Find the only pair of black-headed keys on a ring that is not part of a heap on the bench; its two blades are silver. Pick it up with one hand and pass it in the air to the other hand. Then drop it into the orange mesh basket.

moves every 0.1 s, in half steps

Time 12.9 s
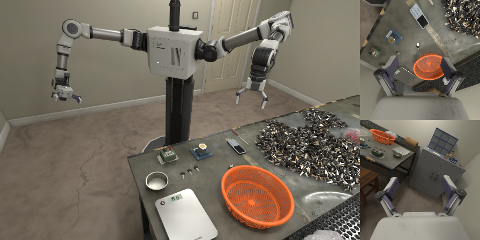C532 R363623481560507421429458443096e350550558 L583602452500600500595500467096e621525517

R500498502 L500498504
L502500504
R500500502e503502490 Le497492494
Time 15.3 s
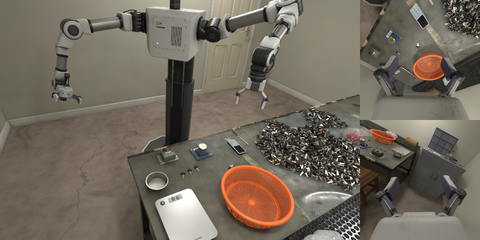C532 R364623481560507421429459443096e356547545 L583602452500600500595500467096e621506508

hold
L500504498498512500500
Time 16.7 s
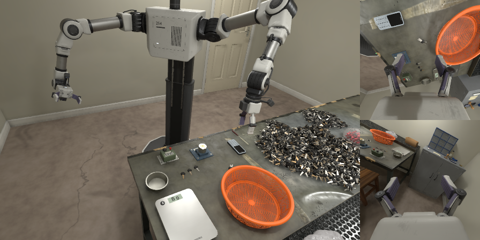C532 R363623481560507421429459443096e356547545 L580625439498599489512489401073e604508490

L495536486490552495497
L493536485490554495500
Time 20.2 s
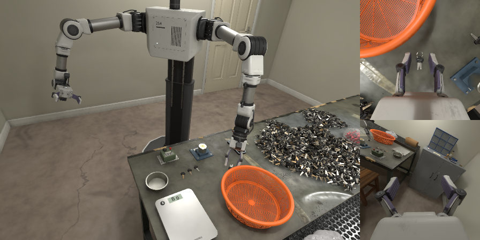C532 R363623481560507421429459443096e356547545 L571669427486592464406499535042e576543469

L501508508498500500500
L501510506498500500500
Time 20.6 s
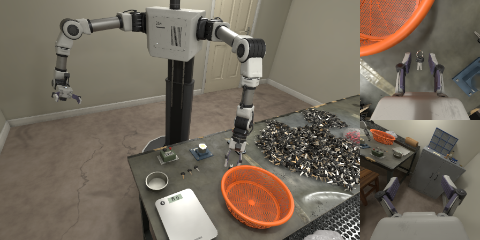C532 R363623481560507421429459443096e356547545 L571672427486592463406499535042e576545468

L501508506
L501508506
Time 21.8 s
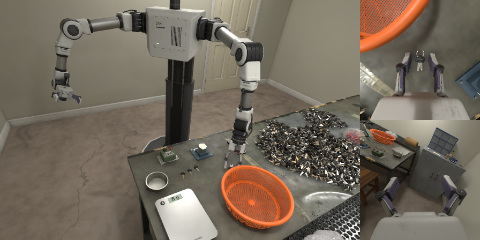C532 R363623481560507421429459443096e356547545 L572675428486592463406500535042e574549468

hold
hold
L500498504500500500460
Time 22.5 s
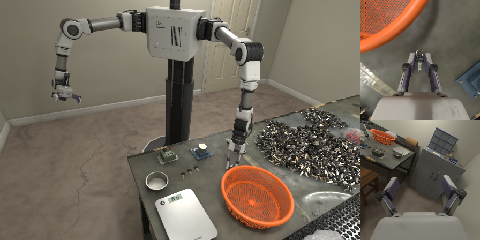C532 R363623481560507421429459443096e356547545 L572675428486592463407500536021e575549468

hold
L500492500
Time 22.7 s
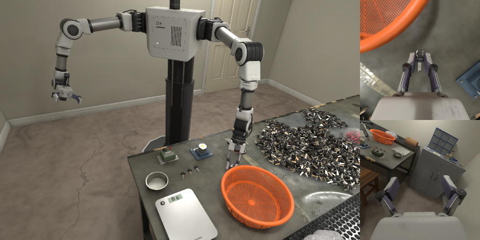C532 R363623481560507421429459443096e356547545 L572675428486592463407500536021e575549468

L498478498
L498464496
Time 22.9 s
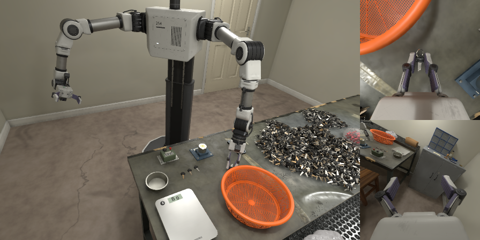C532 R363623481560507421429459443096e356547545 L571673428486592463407500536021e575547468

L497454494
L496460496
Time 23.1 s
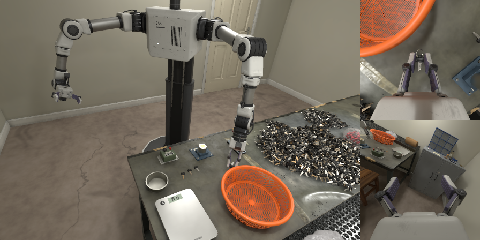C532 R363623481560507421429459443096e356547545 L571669427486592463407500536021e577543469

L498478500
hold
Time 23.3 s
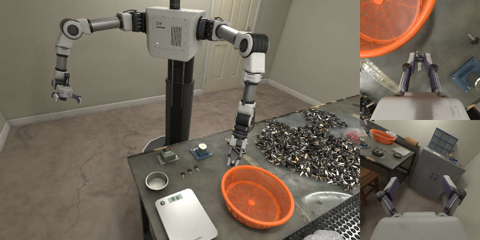C532 R363623481560507421429459443096e356547545 L571666426486592463407500536021e578541469

L500498504
hold
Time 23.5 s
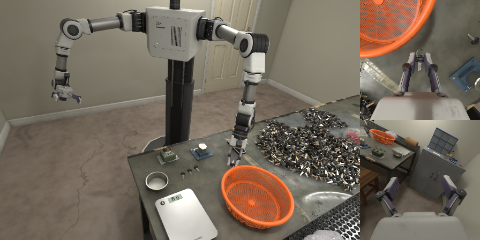C532 R363623481560507421429459443096e356547545 L571666426486592463407500536021e578541469

hold
L478488504500496504500
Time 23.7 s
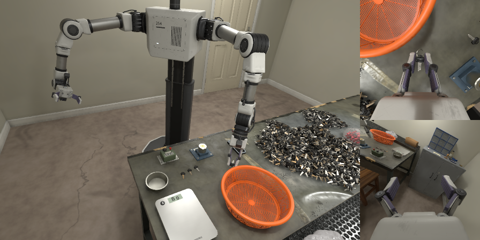C532 R363623481560507421429459443096e356547545 L571666426486592463407500536021e578541469

R504498500502500500496 L454476502501490510500
R519500492511500495500 L430462502505486514500
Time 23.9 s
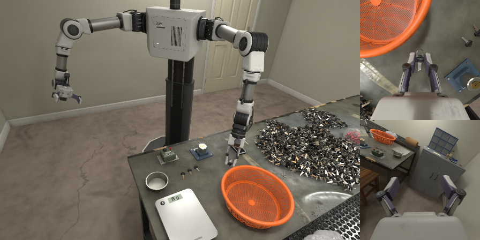C532 R364622481560508421429459442093e356547545 L567664426484591463406497533021e576538468

R538502479523500490491 L415454504506484519500
R561502465535498485500 L407448504504484518500
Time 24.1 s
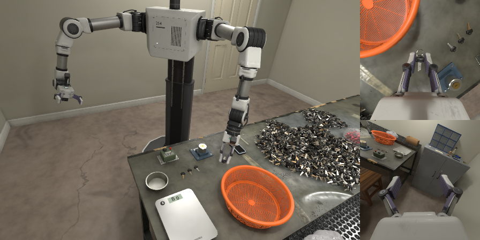C532 R367623479561511421428466440085e357544543 L558660426481591464404490527021e572534468

R580498457546498482490 L405446505504484518500
R590496456552500481500 L407446508506484519500
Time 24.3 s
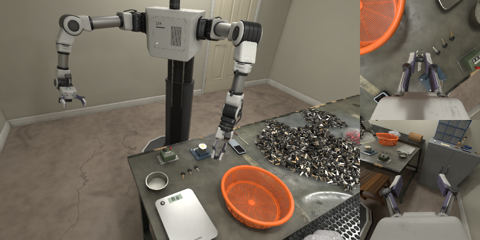C532 R375623474562519424427482435076e361540538 L548654426477590464403484521021e566529467

R596494459552502481489 L407446510506484521500
R598490465552504483500 L407446512504484518500
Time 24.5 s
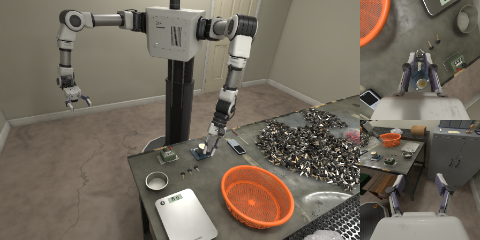C532 R386623469564529429425500433067e367534533 L538649426473590464404477514021e560524467

R601486467552504483490 L404446513504484518500
R603484469550506482500 L404448513504484518500
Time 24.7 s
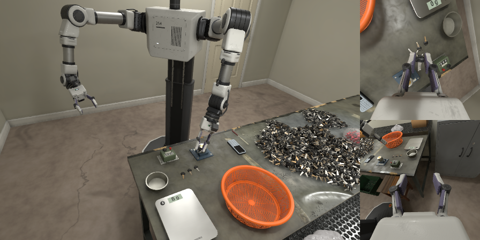C532 R396622465565538434425518436058e374528527 L528643427470588464405471508021e553519467

R607482470548508480490 L402448515504482518500
R607478474546510480500 L402450515505482516500
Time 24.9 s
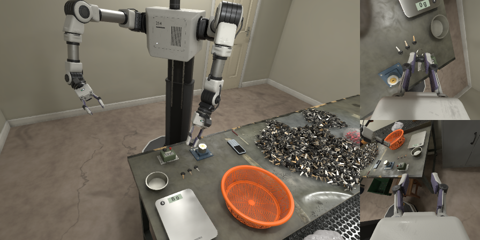C532 R408620461566545439425534444049e383522522 L517638429467587463406465501021e544514469

R606476478544510480490 L404452517505482516500
R606474480540510478500 L402454517502482518500
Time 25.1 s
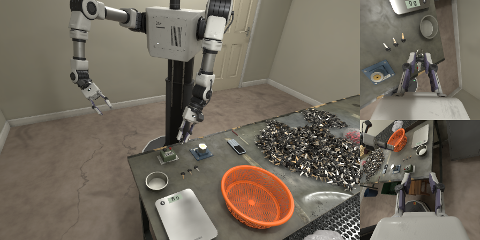C532 R419618458567549445426549454040e393518517 L507633430466586462408460493021e535510471

R606474482538512477490 L402454519500482518500
R608474482536514475500 L402454519500482518500
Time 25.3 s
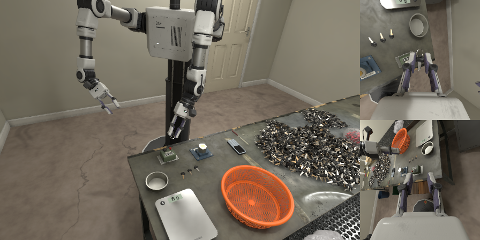C532 R430615456569552449429561465031e403515514 L496628432463584460412455487021e524506475

R608474482534514475491 L404454519500482520500
R606476482532512477500 L406456520500482520500
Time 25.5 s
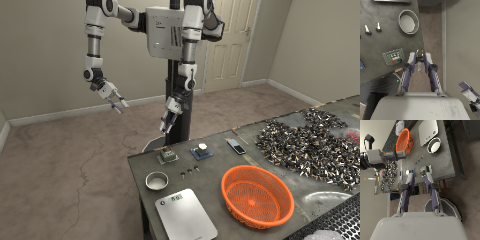C532 R442613453571552452433571478023e414513512 L486623433461581457416449481021e514503480

R598484481526510478500 L412458520500484518500
R576498481515508485500 L428466518501488516500
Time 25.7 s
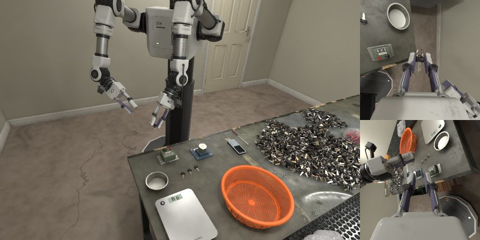C532 R453611451573552455438577488022e424513510 L477619435459579455421444475021e505501486

R552510483507504493500 L449476513499492512500
R525508488 L471488507499496508500
